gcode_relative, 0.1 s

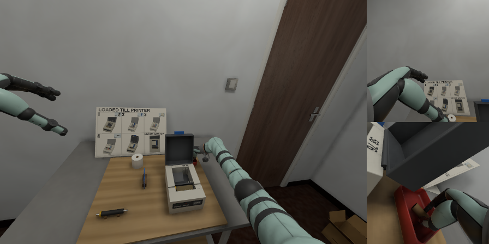R 666 -477 837, 22 9 -97, 90 37 24, 4, tips 14 28 104, 13 53 105, 5 37 53. L 476 7 1266, 37 -70 -61, -91 -13 -40, 81, tips 13 10 103, 18 -89 104, 3 -89 105. Base. Camera 164 -53 1367, 74 -53 -41, -54 -84 9

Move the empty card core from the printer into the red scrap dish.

T1 G91 G1 X0.0 Y0.0 Z0.0 A0.0 B0.0 C0.0 S3.6
T1 M100 (thumb) 0.0 -4.0 1.0
T1 M100 (index) -0.3 4.1 1.0
